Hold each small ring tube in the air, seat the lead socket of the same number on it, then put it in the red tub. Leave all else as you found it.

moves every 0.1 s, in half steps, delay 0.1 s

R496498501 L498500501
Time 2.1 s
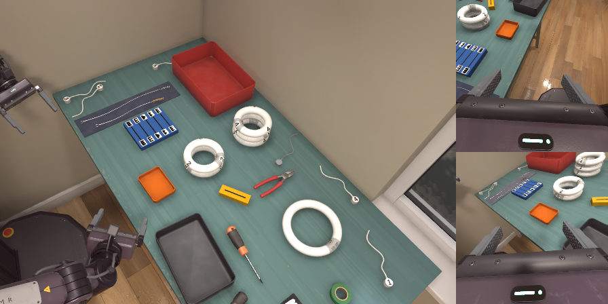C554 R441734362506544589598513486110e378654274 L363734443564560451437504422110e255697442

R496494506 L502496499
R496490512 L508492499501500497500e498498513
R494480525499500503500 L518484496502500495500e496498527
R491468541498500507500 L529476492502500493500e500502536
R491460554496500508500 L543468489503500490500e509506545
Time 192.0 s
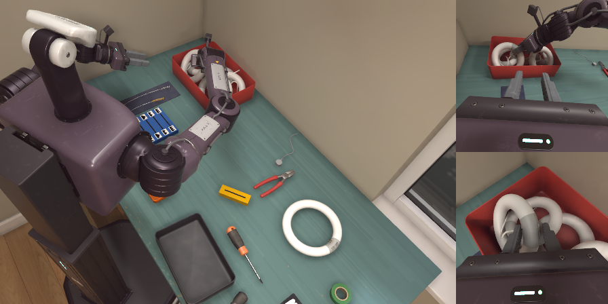C554 R493759553498570571600502501043e507700429 L440726514586539532538491408034e333738451

hold
hold
R500494494
R501488489
R501476485
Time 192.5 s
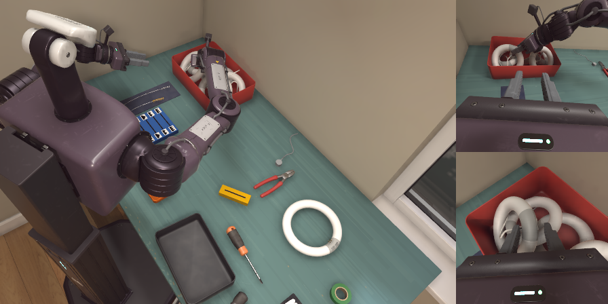C554 R493758553498570571600501501043e507700429 L440726514586539532538491408034e333738451

R500460483
R502438489
R499420492
R499412490
R496414482
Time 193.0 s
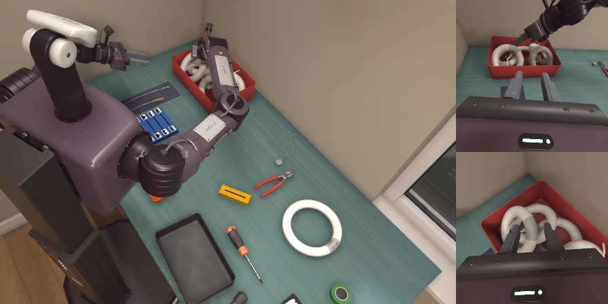C554 R493743550498570572600502501043e512695426 L441726514586539532538491408034e333738451

R495426461
R496438438
R495446424
R491450418e538500464
R489454419
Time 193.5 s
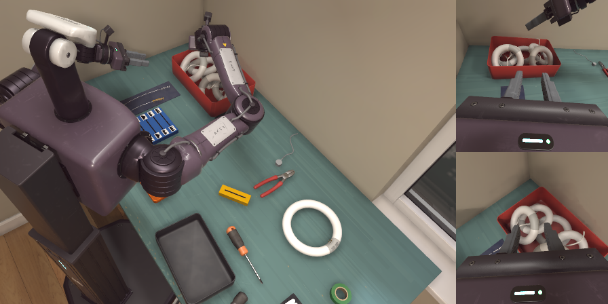C554 R492725536498570572600501501043e522689420 L441726514586539532538491408034e333738451

R490458423
R492466439
R495478460
R497490480
hold
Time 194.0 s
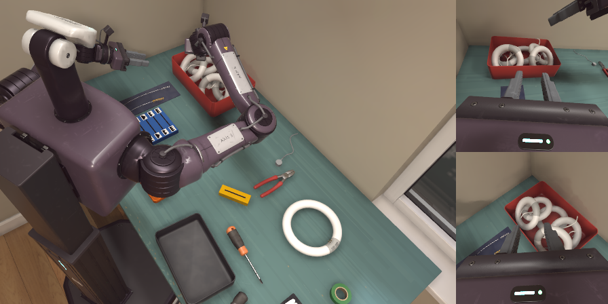C554 R489716521498570572600502501043e530688411 L440726514586539532538491408034e333738451

hold
hold
R501498496
hold
hold
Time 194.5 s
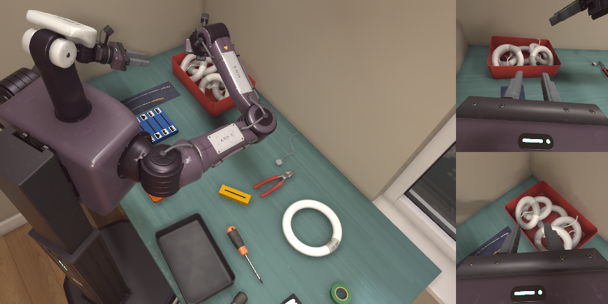C554 R489716521498570571600502501043e530688411 L440726514586539532538491408034e333738451

hold
hold
hold
hold
hold
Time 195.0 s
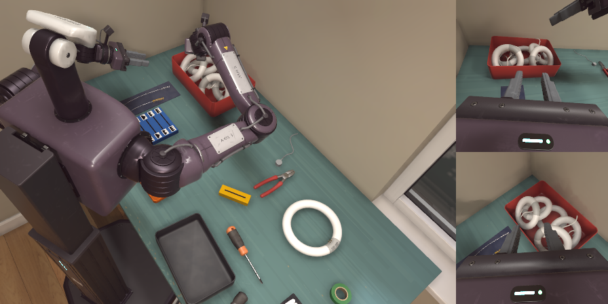C554 R490716521498570571600502501043e530688411 L440726514586539532538491408034e333738451

done
